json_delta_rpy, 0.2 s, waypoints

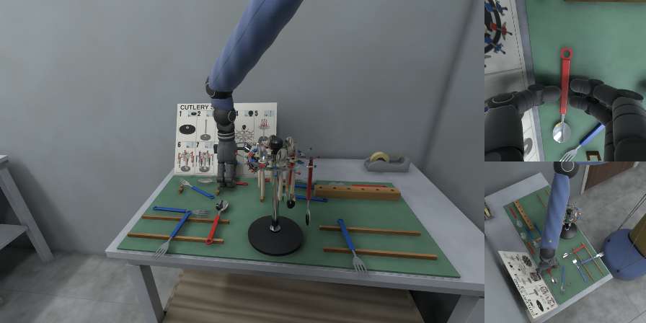R 866 -130 15, 0 0 -100, -100 5 0, 13, tips 0 -18 158, 15 17 160, -15 17 161. Base. Camera 76 -320 504, 88 16 -44, 15 -99 -5

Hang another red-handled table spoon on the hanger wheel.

{"arm": {"position": {"x": 0.2, "y": -0.3, "z": -5.6}, "thumb": {"thumb_x": 0.0, "thumb_y": 0.6, "thumb_z": 0.1}, "index": {"index_x": 0.0, "index_y": 0.0, "index_z": -0.1}, "middle": {"middle_x": 0.0, "middle_y": -0.3, "middle_z": 0.0}}}
